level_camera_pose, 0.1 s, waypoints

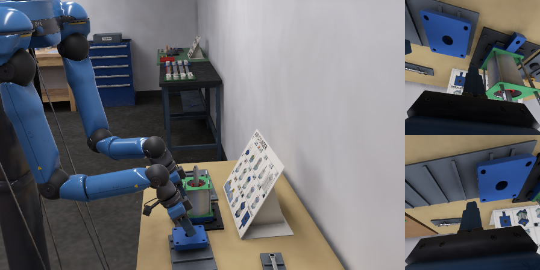R -62 739 1219, 42 91 7, -16 0 99, 0. L -85 700 1371, 42 91 8, -19 -1 98, 0. Base. Camera 843, -1 32 95, 100 3 0
R484685555542591507484500599000 L479675593542591508481499598000 B500500500

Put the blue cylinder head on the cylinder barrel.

L479685592542591507482500598000
